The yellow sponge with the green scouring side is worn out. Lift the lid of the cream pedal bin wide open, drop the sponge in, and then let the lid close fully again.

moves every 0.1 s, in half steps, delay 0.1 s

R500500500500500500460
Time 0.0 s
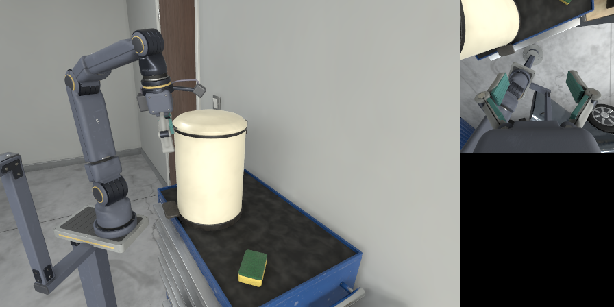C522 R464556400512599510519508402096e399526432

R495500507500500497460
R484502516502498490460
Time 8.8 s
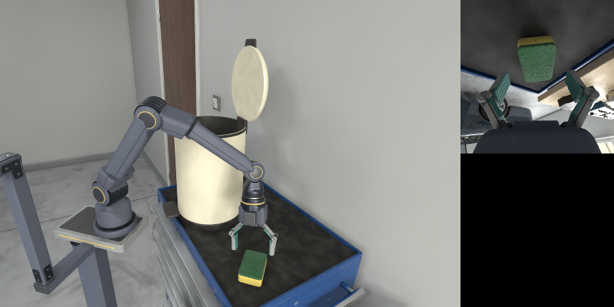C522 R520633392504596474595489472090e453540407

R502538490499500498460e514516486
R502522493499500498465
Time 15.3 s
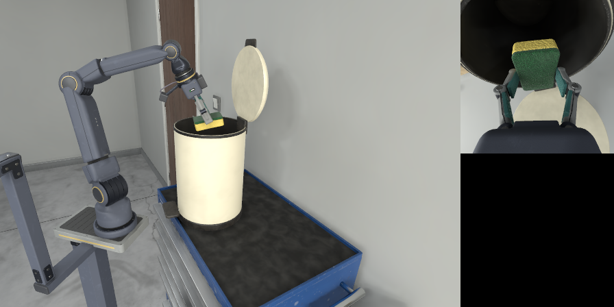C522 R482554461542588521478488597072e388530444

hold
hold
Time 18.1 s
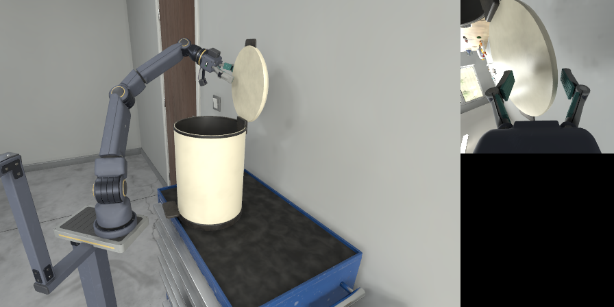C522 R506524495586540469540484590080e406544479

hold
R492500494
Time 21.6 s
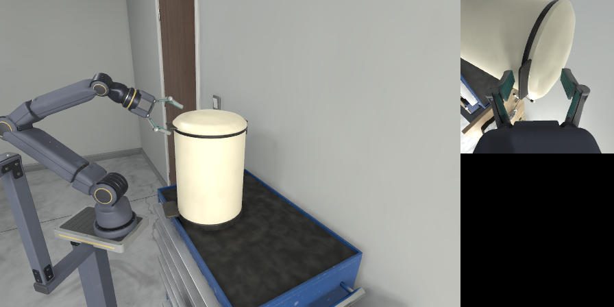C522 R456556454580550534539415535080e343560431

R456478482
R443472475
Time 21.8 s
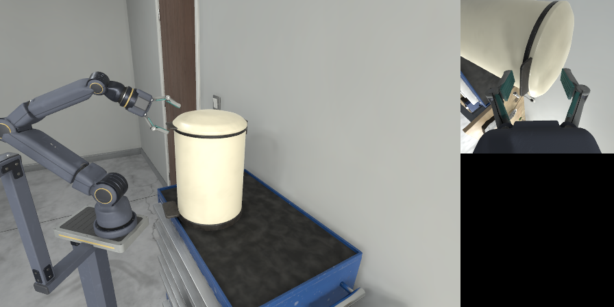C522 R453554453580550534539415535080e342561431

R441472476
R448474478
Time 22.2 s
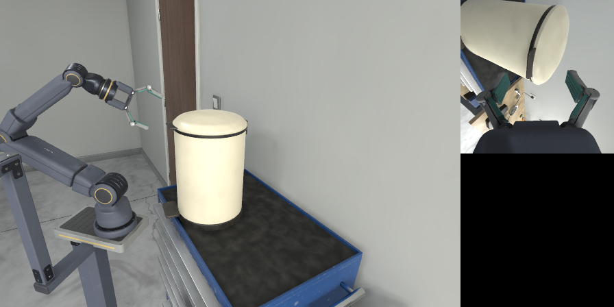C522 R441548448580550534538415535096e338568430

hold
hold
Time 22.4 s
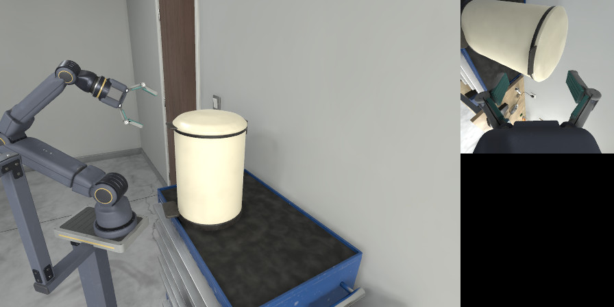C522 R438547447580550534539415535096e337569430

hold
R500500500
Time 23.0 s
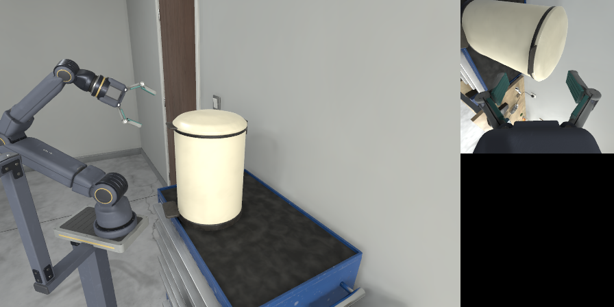C522 R438547447580550534539415535096e337569430

hold
hold
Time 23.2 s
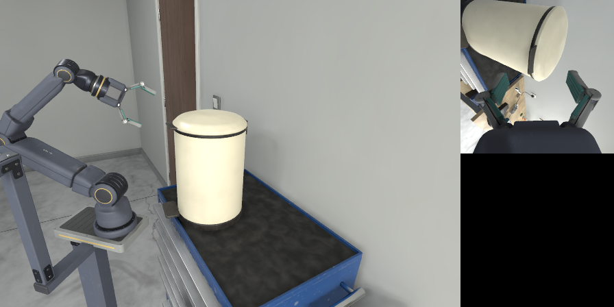C522 R438547447580550534539415535096e337569430

done
